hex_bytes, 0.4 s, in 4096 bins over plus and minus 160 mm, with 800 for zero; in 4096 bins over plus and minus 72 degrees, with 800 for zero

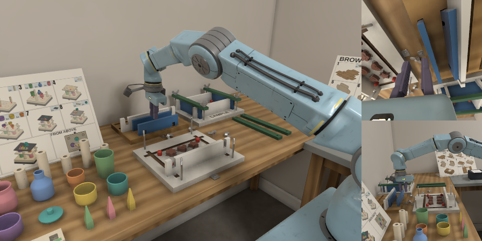R -106 348 896, -6 100 -1, -46 -2 89, 22. Camera 1251, 0 39 92, 100 1 0

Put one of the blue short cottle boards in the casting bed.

8AD91A88E8087BC734B30
